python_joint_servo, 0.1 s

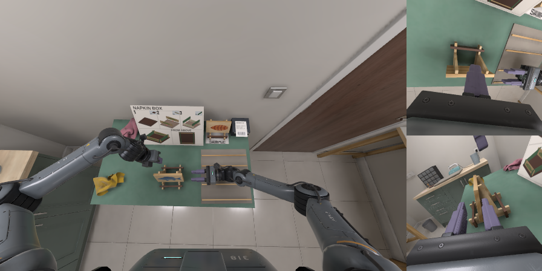R joints 28 28 -93 71 -1 44 -140, 293 54 980, -3 100 -8, 97 1 -25, 32. L joints 39 57 -63 112 -71 -19 -48, 361 227 1068, 0 -26 -97, 1 -97 26, 0. Torso joints 775. Base. Head 0 69. Camera 216 0 1802, 36 0 -93, 0 -100 0
right.servo_j([0.483, 0.485, -1.625, 1.237, -0.022, 0.763, -2.443])
right.gripper.move(0.032)
left.servo_j([0.678, 1.003, -1.104, 1.962, -1.232, -0.337, -0.835])
left.gripper.move(0.000)
torso.move(0.775)
base.move(0.000, 0.000, 0.000)
head.move(0.001, 1.199)

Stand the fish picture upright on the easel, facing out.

right.servo_j([0.486, 0.501, -1.624, 1.257, -0.023, 0.763, -2.442])
left.servo_j([0.679, 1.003, -1.104, 1.962, -1.233, -0.337, -0.835])
